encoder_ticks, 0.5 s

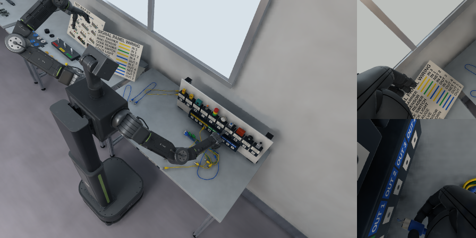R joints 29 48 -23 58 61 -57 100, 583 -471 54, 55 59 -59, -1 -70 -71, 3, tips 14 28 90, 15 48 91, 5 38 53, -9 36 47, -18 35 43. L joints 48 132 -14 105 130 -81 2, 289 444 587, 0 0 -100, -100 0 0, 81, tips 13 10 103, 18 -89 104, 3 -90 105, -11 -90 102, -24 -88 86. Torso joints 797. Base. Camera -333 -715 1390, 52 32 -79, 65 -75 13
2384,2592,1782,2705,2743,1400,3183,3,14,28,90,15,48,91,5,38,53,-9,36,47,-18,35,43,2594,3545,1891,3239,3525,1126,2072,81,13,10,103,18,-89,104,3,-90,105,-11,-90,102,-24,-88,86,797,0,0,2048

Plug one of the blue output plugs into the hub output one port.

2394,2585,1778,2691,2737,1402,3180,0,15,34,88,16,43,89,5,38,53,-9,36,47,-18,35,43,2593,3544,1891,3238,3525,1126,2072,81,13,10,103,18,-89,104,3,-90,105,-11,-90,102,-24,-88,86,797,0,0,2048
